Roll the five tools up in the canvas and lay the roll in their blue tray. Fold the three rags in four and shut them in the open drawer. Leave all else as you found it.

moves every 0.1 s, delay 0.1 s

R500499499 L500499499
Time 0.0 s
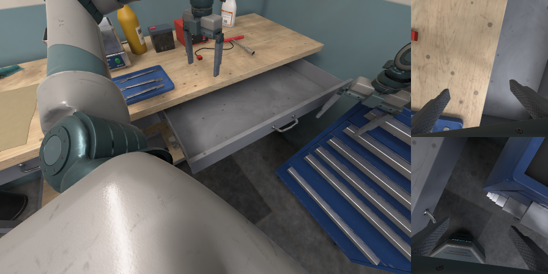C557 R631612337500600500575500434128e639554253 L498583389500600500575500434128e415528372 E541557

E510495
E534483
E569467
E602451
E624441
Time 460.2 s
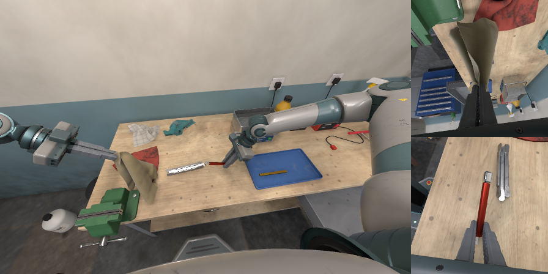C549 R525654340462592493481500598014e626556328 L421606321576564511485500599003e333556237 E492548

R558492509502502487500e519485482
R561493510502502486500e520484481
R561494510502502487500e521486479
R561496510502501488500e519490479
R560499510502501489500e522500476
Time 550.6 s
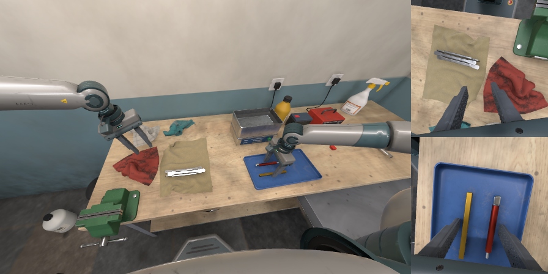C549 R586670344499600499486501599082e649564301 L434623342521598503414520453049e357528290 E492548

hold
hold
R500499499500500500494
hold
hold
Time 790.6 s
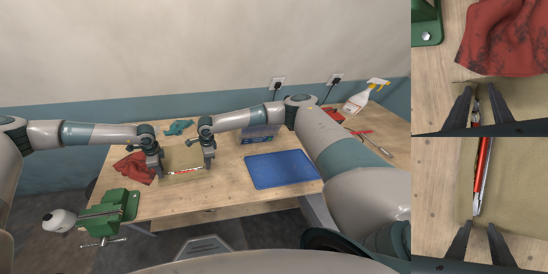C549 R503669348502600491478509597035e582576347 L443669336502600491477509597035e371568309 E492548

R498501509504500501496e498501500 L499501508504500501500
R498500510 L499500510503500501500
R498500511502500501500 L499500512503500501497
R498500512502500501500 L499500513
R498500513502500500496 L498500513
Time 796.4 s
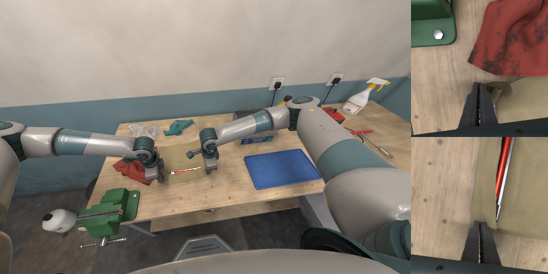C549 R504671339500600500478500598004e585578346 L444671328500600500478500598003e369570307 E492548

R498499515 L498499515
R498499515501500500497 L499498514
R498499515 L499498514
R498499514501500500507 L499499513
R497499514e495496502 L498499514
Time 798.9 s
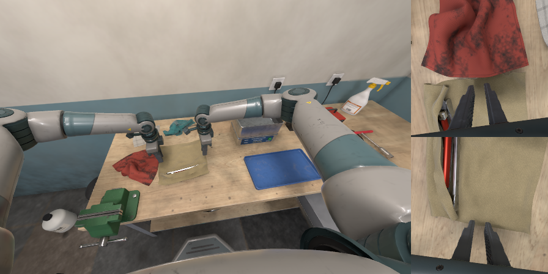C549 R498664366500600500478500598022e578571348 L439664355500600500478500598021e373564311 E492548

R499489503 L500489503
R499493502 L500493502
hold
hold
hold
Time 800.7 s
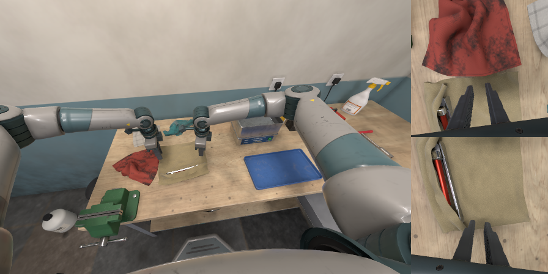C549 R494657360496600508511492599020e579570349 L439660357500600500478500598025e373562311 E492548

R492494479505521504500e493502501
R492495478505521504496e492503501
R493495478504520504500e492508500
R493496478503520504500e493510500
R494498479503519504500
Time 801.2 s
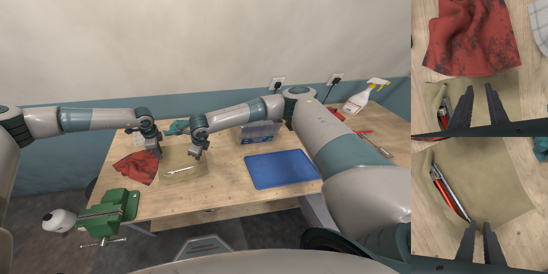C549 R491655352494598517541487590016e577571349 L439660357500600500478500598025e373562311 E492548

R494500478503518505500
R495502478504518505500
R495504476504519506500
R495506474504520507500
R495508473504521508500
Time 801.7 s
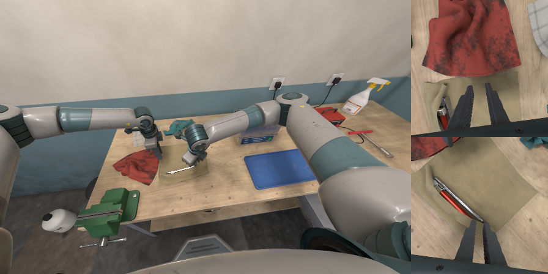C549 R488655343493597523564487575016e574577348 L439659358500600500478500598025e373562311 E492548

R495509473504521509500
R495511474505521509497
R496511474505520509500
R496511475505519509500
R497510477504517508500
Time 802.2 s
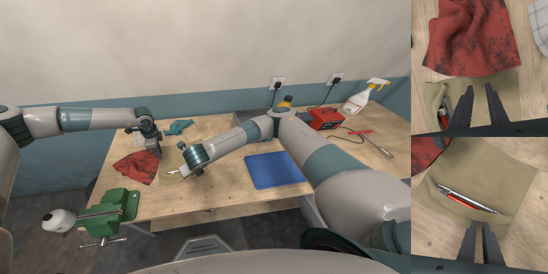C549 R486659333490594532585492552013e570590345 L439659358500600500478500598025e373562311 E492548

R497510479504515507500
R498508482503513506500e491522490
R498506486503510505500e492517492
R500503491502507503500e496509496
hold
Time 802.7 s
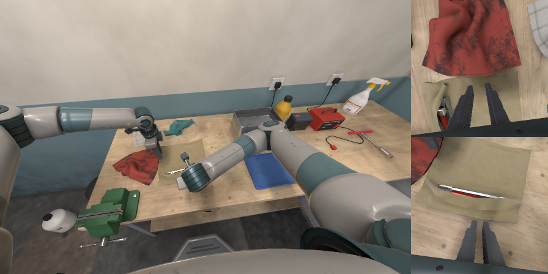C549 R484663325488591539595499532013e565602341 L439660358500600500478500598025e373562312 E492548

hold
hold
hold
R500502501
R500505503
R501509505
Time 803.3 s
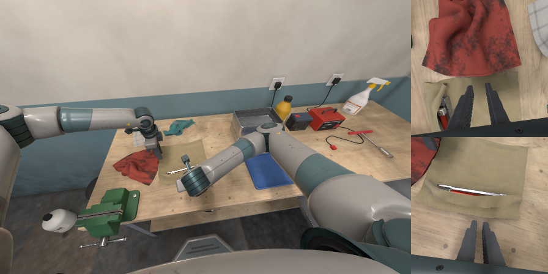C549 R484664324488591541596500529013e564603340 L439660358500600500478500598025e373562312 E492548

R501511506
R501510507
R501508507
R500505508
R500503508
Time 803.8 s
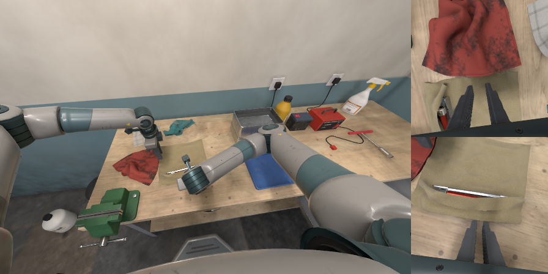C549 R484668327488591540596499529013e566604340 L439660358500600500478500598025e373562312 E492548

R498500509
R498498510
R497497510
R497496510
R497494509
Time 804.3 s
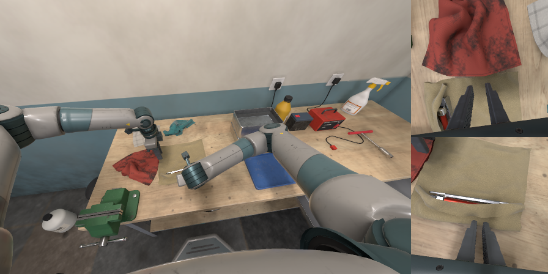C549 R483669331488591540596499529013e567603340 L439660358500600500478500598025e373562312 E492548

R498492508
R498491508e501489505
R498490508
R498490507
R499491505
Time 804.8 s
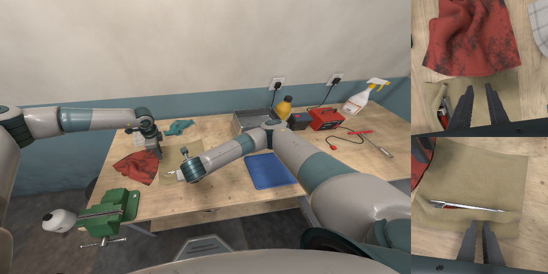C549 R482666335488591541596500529013e567600342 L439660358500600500478500598025e373562312 E492548

R500493503
hold
hold
hold
R500498502
R499496504
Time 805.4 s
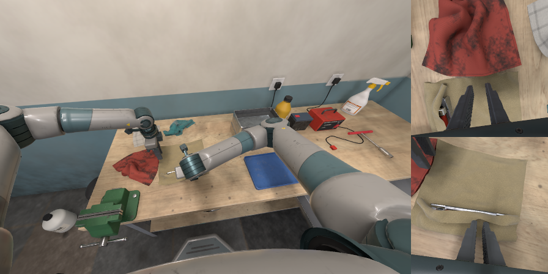C549 R481664336488591541596500529013e567598342 L439660358500600500478500598025e373562312 E492548

R498495508
R497495509
R497497509
R498498509
R498499509
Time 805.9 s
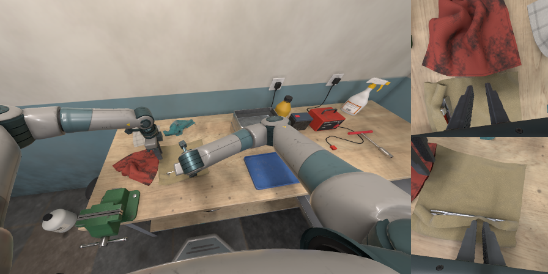C549 R480663340488591540596499529013e567597343 L439660358500600500478500598025e373562312 E492548

R498499510
R497499510
R497499510
R497500510
R497501510e501496502
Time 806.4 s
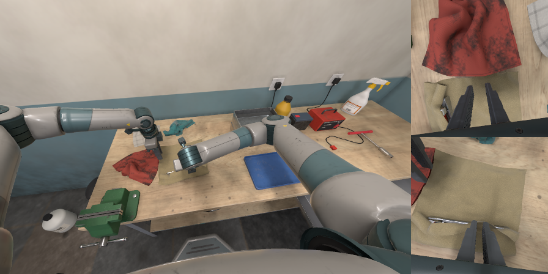C549 R479663344488591540596499529013e567596343 L439660358500600500478500598025e373562312 E492548

R498501509e501496502
R498501508e501496502
R499501504
hold
hold
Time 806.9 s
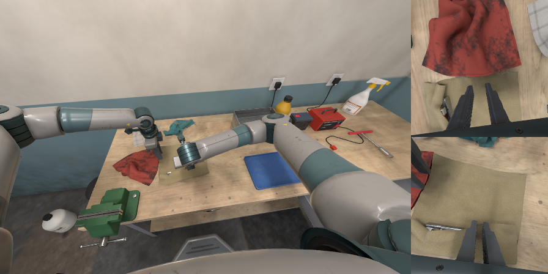C549 R478663348488591540596500529013e567594344 L439660358500600500478500598025e373562311 E492548

R501499499
hold
hold
hold
R497494493 L499498508
R493489486 L498498517
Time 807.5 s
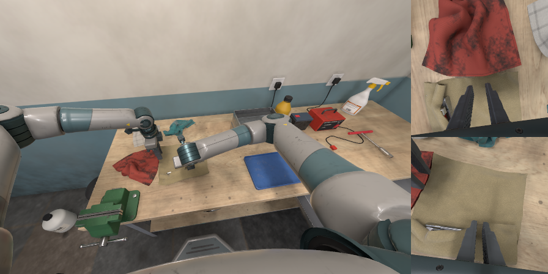C549 R478663348488591541596500529013e567594344 L439660358500600500478500598025e373562312 E492548

R488486479 L497497524
R486489476 L496498525
R484495473 L496498524
R484501471 L496499521
R484506470e474511495 L497499518
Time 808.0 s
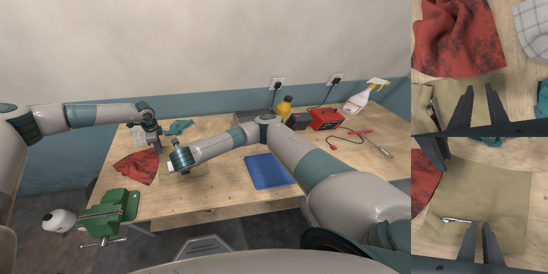C549 R472660339488591540596500529013e560595344 L437659367500600500478500598025e376563314 E492548

R484509470e474512494 L498499516
R485510471e475512493 L498499514
R485511472 L498500513
R488510476 L499500511
R490508481 L499500508
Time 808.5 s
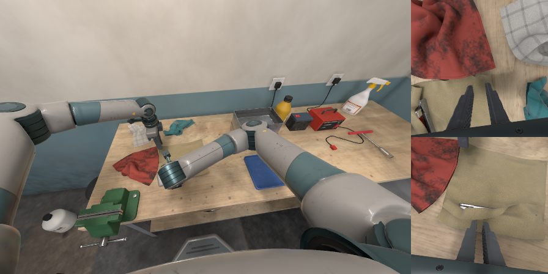C549 R466664328488591541596499529013e549601341 L436660374500600500478500598025e379563316 E492548

R494505487 L500499505
hold
hold
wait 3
R501503500
R501507501
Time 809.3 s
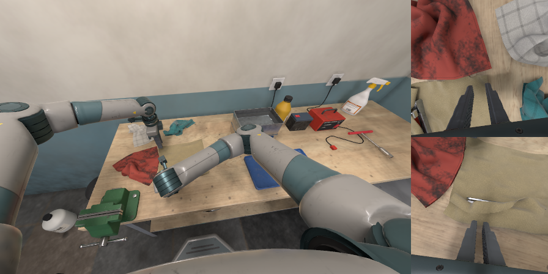C549 R463666324488591541596499529013e544604339 L435660376500600500478500598025e381564317 E492548

R501509502
R500508503
R499505505
R498502508
R498499509
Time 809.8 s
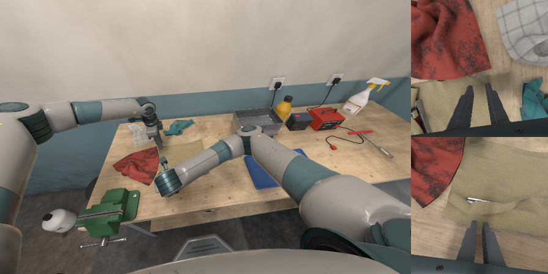C549 R463669325488591541596499529013e545605338 L435660376500600500478500598025e381564317 E492548

R498497510
R498496510
R498494509
R498492508e501490505
R498490507
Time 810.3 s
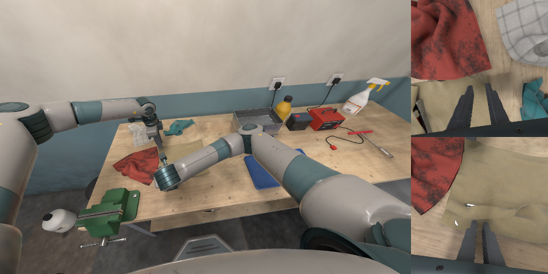C549 R462668329488591540596499529013e546604339 L435660376500600500478500598025e381564317 E492548

R498489507
R499490506
R499490507
R499491508
R498492509
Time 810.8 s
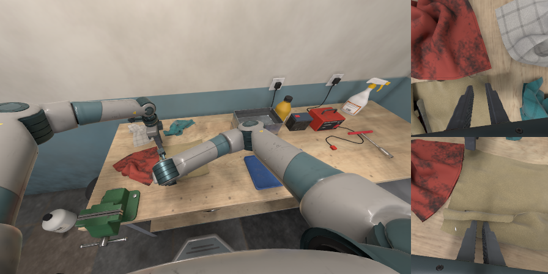C549 R461665332488591540596500529013e545600341 L435660376500600500478500598025e381564317 E492548

R498494509
R498496509
R498497509
R498499510
R497499510
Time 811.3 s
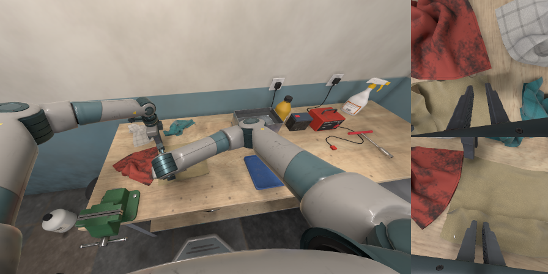C549 R460662336488591540596499529013e545598342 L435660376500600500478500598025e381564317 E492548

R498501511
R498501511
R498502510
R498502509
R499501506
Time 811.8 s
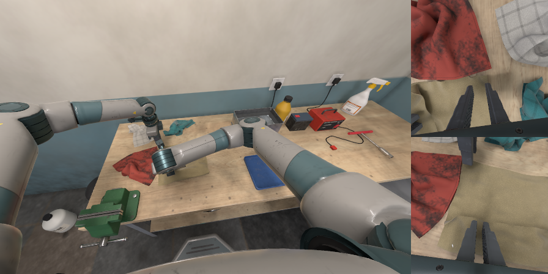C549 R458663341488591540596499529013e546597342 L435660376500600500478500598025e381564317 E492548

hold
hold
R501499499
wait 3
R514493503498495498503e513488507
R528487507497491495506e527478512
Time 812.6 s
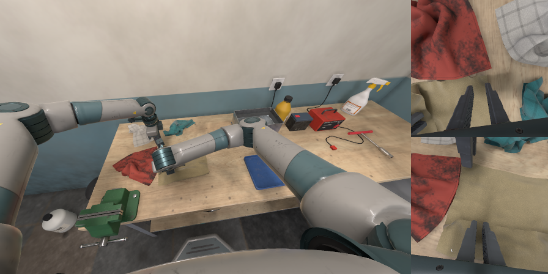C549 R458663343488591540596499529013e546597342 L435660376500600500478500598025e381564316 E492548

R542481512495486493500 L502500499
R548480513494484492503 L502500499500500500503
R545483514493482491500
R539487514494482492500 L501500499
R531492513494482492500
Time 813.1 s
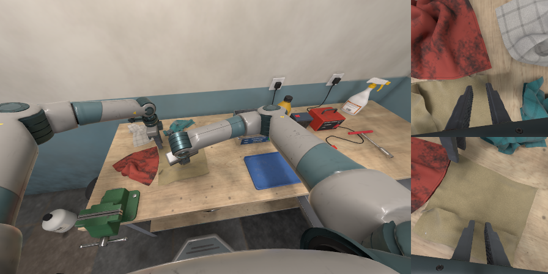C549 R474657348490594531587493549022e560587347 L435660376500600500478500598028e380564316 E492548

R527495513495483493504 L500500499500500500503
R524497513495483493500
R523497513495482493503 L501500499
R520497513495481494500e516482502
R519497514496481494500e514482502 L502499499500500501504
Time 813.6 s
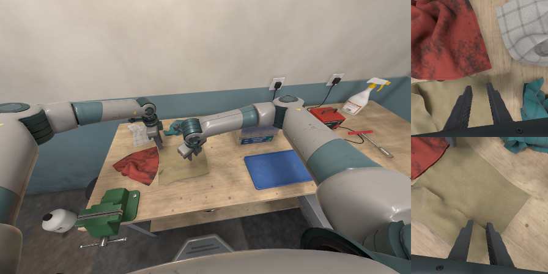C549 R484655354493597522570489570029e572579348 L435660376500600500478500598031e380564316 E492548

R517498514496482495500 L501499499
R516498514496482495504 L501499499
R514499515496482495500
R511498515496481495503 L501500499500500500503
R508499516497481496500
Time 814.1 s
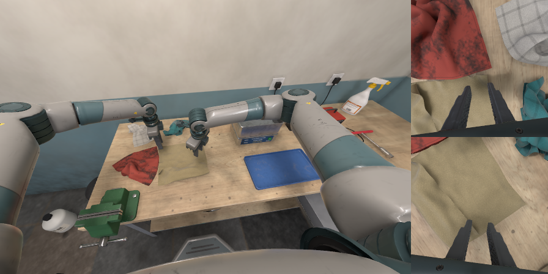C549 R491654360495599514548490587036e577573348 L435660376500600500478500598038e381564317 E492548

R506499516497482497500 L501500499e503499502
R504501519497481497500 L501500499501499500500
R503502522497481497505 L502500499501499500504
R501504527497479497500 L501500499500499500500
R500507530497478498500 L501501499
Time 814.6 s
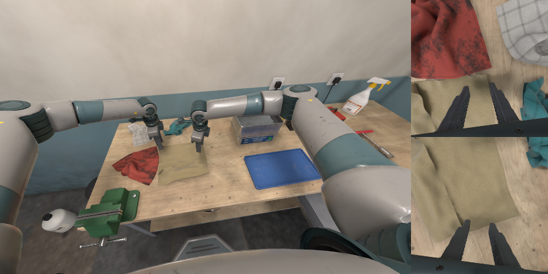C549 R493655368497600508522492597041e577570349 L436660376500600501477499597042e381563317 E492548

R498509533497477498500e482501502 L501501499
R498511533497477498505 L501501498500499500504
R498511533497479498500 L501501499
R498510530497480498503
R498508526498484499500 L501500499
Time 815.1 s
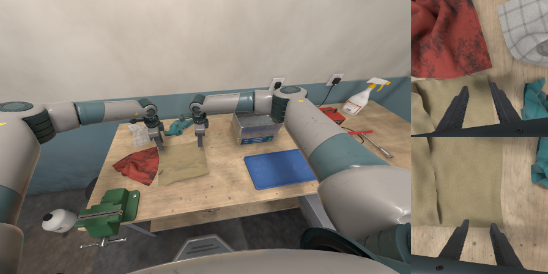C549 R492660382499600502490498599049e571571350 L436662376500600500476500597046e382564317 E492548

R499506520499487499500
R500504512500492500500
L501499499
hold
hold
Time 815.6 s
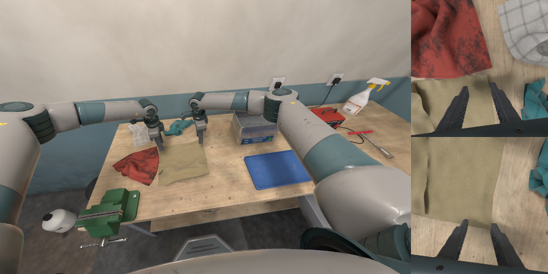C549 R492662389500600500476500597049e565573350 L436662376500600500476500597046e382564317 E492548

hold
hold
R501504500 L500504498
R501510500 L500510498
R501517500 L500516497
R501519500 L500519497
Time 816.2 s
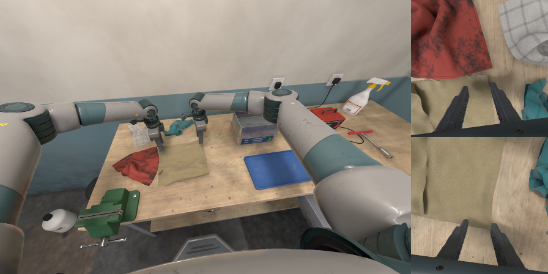C549 R492663389500600500476500597049e565574350 L436664376500600500476500597046e382565317 E492548

R501518500 L499518497
R501515500 L499516497
R500509499 L500509498
hold
hold
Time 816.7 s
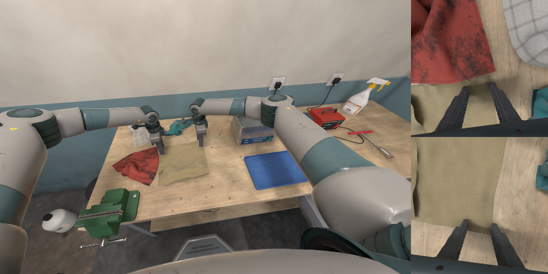C549 R492671390500600500476500597049e563578349 L436671375500600500476500597046e383569317 E492548

hold
R501499499
hold
R501500499 L500500499
R501501499 L500501499
R501503499 L500503499
R501503499 L501503499
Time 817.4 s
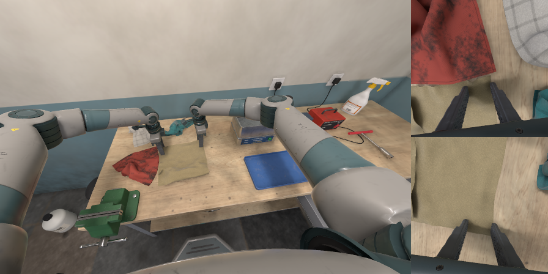C549 R492671390500600500476500597049e563579349 L436672375500600500476500597046e383570317 E492548

R500504499 L501504499
R500504499 L501504499
R501504498500500500493 L501504498500500500496
R501504497 L501503497
R501503496500500500490 L501503497500499500495
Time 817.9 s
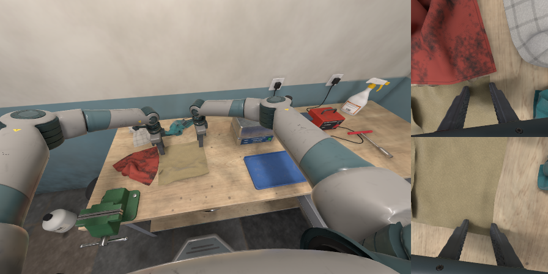C549 R492672390500600500476500597046e562580349 L436672376500600500476500597043e383570318 E492548

R502503496 L501503496
R502503495500500500497 L501503495500500500496
R502503494 L502503494
R502503494500500500496 L502502494500500500495
R502502494 L502502494
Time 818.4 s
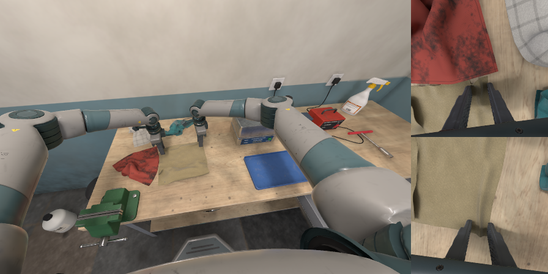C549 R492672389500600500475500597029e563579349 L436672374500600500476500597029e383570317 E492548

R502502495500500500496 L501502494500500500496
R502503495 L501503494
R502503495500500500496 L501503494500500500497
R502502494 L501503494
R502503494500500500495 L501502494500500500494
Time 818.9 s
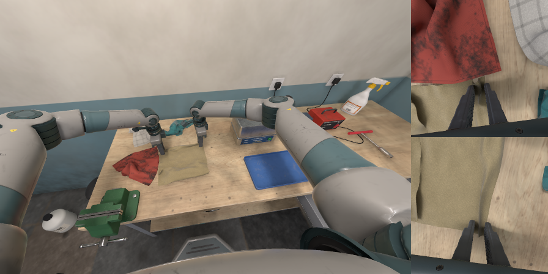C549 R492672388500600500475499597021e565579349 L436672373500600501476499597021e382570317 E492548

R503503494 L501503494
R502503495500500500497 L501503495500500500497
R503503495 L501503494
R502503495499500500496 L501503494499500500496
R503503494 L501503494
